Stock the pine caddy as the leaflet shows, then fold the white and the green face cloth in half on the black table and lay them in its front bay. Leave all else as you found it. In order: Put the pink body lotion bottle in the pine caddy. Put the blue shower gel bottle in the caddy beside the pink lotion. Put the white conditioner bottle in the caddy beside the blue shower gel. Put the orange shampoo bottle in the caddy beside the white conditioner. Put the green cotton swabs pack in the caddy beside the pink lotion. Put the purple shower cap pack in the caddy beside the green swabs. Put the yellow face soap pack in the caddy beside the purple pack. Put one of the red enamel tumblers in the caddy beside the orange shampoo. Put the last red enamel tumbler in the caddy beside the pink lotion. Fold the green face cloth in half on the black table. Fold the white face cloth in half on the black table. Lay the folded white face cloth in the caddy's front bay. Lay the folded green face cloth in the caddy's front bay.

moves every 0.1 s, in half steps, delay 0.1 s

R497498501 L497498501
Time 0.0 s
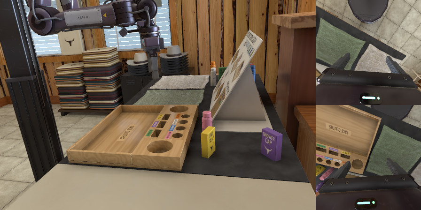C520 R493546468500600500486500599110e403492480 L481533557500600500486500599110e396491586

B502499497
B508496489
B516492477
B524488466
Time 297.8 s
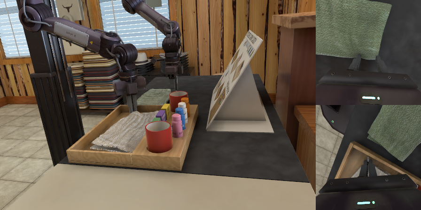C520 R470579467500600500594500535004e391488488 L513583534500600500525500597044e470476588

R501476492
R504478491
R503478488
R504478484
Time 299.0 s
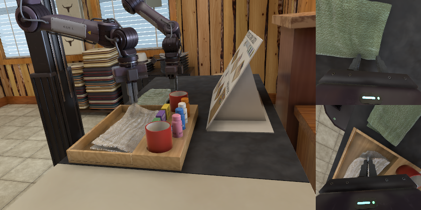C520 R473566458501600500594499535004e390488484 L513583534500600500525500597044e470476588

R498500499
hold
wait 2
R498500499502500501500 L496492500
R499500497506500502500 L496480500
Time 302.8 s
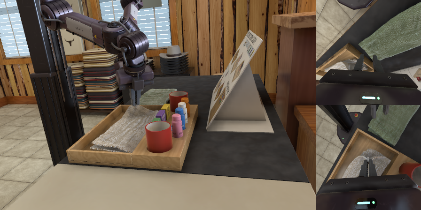C520 R475566452487593535594500534004e412488484 L473567490520593469585500553027e469477588

hold
hold
hold
hold
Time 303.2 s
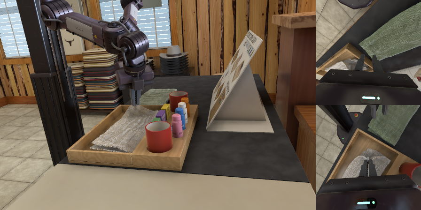C520 R475566452487593535594500534004e412488484 L473567490520593468585500553024e469477588

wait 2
R500498504 B500498500
R500498506
B500498500
hold
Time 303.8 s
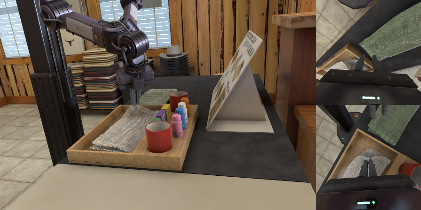C520 R475566452487593535594500534004e412488483 L473567489520593468585500553024e469477587

hold
hold
L498500495496502499500
L498500484495502496500
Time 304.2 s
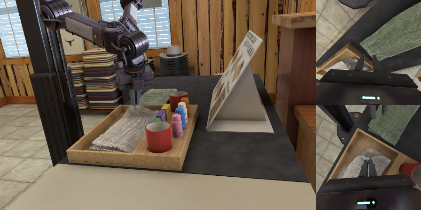C520 R475566452487593535594500534004e412488483 L473567489520592467585501553024e469477587

L496502473491504494500
L493504463488506493500
L493504452484506492500
L492504443482508491500
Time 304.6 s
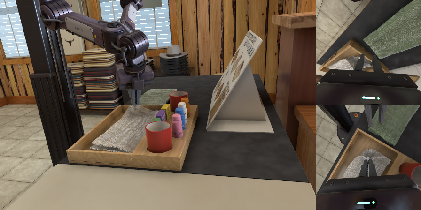C520 R475566452487593535594500534004e412488483 L472568482522589460586501550024e469477584

L490504442481508488500
L490504444481508488500e495500459
L492506450484506492500e492500460
L497506458488506493500e489502463
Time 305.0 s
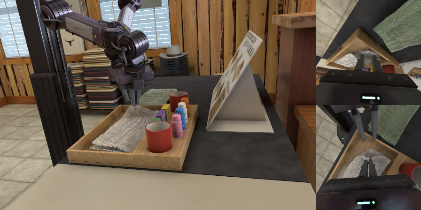C520 R475566452487593535594500534004e412488483 L471569469526581447589500545024e467478576

L497510469491504496500e486502469
L501512477494502498500
L503516482
L506516485
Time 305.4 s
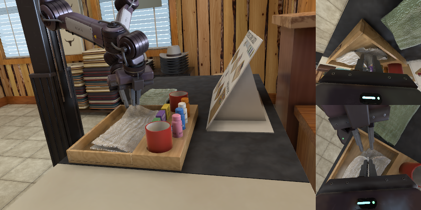C520 R475566452487593535594500534004e412487483 L471572462527577442590500543024e465478568

L505514487
L504510491
hold
hold
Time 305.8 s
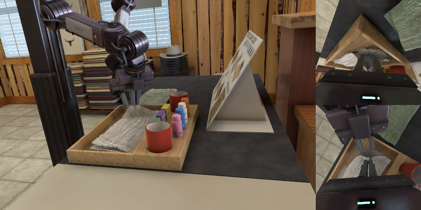C520 R475566452487593535594500534004e412488483 L472575458527577442590500543024e462478563

hold
hold
hold
hold
L499506502
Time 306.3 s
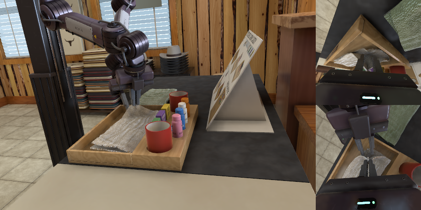C520 R475566452487593535594500534004e412488483 L472575459527577442590500543024e461478563

L499512502
L497516501
L497516501
L499512502
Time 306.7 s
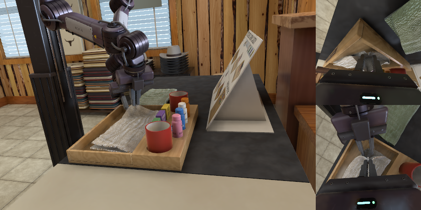C520 R475566452487593535594500534004e412488483 L472579459527577442590500543024e459479560

L499508502
hold
hold
hold
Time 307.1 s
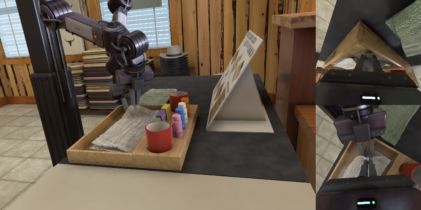C520 R475566452487593535594500534004e412487483 L472580458527577442590500543024e458479559

L499502504500500500506
hold
hold
hold
L499502504500500500505
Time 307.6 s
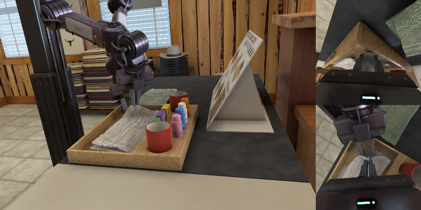C520 R475566452487593535594500534004e412487483 L472580458527576442590500543029e458479560

hold
L500502504500500500505
hold
L500502504502500501506
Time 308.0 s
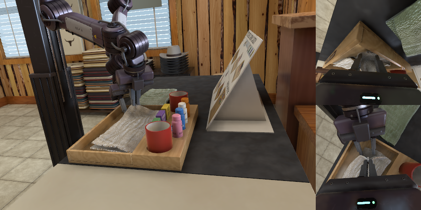C520 R475566452487593535594500534004e412487483 L472580458527576441590500543038e458479560

hold
L500502504500500500505
hold
L500500504500500500506
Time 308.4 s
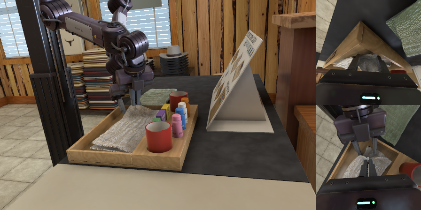C520 R475566452487593535594500534004e412488483 L472580458527576441591500542049e458479560

hold
hold
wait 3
L496500505
L491498507
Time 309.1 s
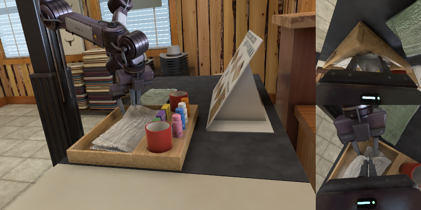C520 R475566452487593535594500534004e412488483 L472580458527576441591500542054e458479560

L490490509
L492480510
L494466509
L494456510500498500500e529492529
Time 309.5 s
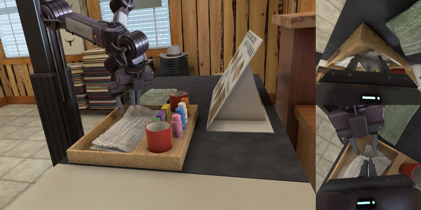C520 R475566452487593535594500534004e412488483 L470576460527576442591500542054e461479565

L499458519504496501500
L506466528507492505500
L513476537508486507500
L518488546511482511497
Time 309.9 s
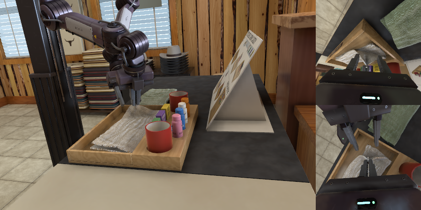C520 R475566452487593535594500534004e412487483 L471568465528579446588501547054e465478570

L521496556514480514500
L523496561516478515500
L524496563518476516500e500502532
L524496563519474516500
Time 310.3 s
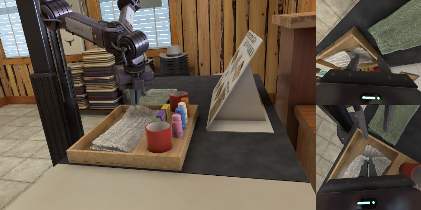C520 R475566452487593535594500534004e412487483 L477567479526588461578504563051e466479581

L524496563518474516500
L522498565517476517496
L524496565517476517500
L526496564518476516500
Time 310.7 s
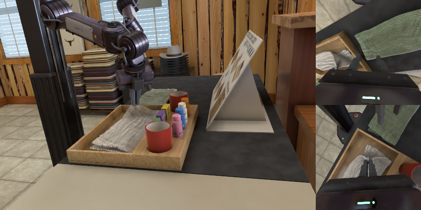C520 R475566452487593535594500534004e412487483 L482567491521595476566504575047e463480586

L529498567518474516500
L534502572518474516500e485506505
L545508576514476514500
L555514578508478512500
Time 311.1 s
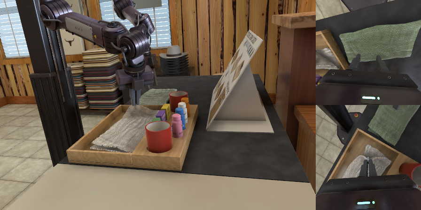C520 R475566452487593535594500534004e412487483 L489567506513599492549501587047e459482588

L558518577506480511500
L559516573505480510500
L554516564503482508500
L548514558503486508500
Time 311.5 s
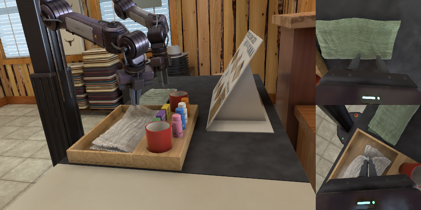C520 R475566452487593535594500534004e412487483 L504571524504600498533501594047e459482591

L541512548502488505500
L532508538503490503500
L519506527501494503500
L513502516501496503500
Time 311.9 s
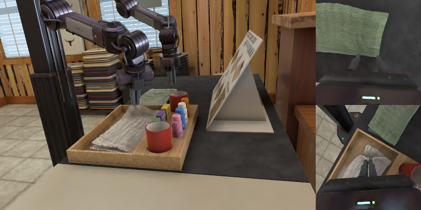C520 R475566452487593535594500534004e412487483 L511574533500600499526501596047e462480591

L505500510
hold
L497500501
hold
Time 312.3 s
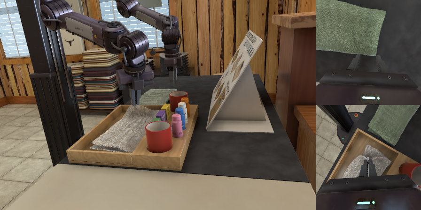C520 R475566452487593535594500534004e412487483 L512574534500600500525500597047e463480591

hold
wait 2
R497500503496500499500
R497502507493500497500
R495506513489500496500
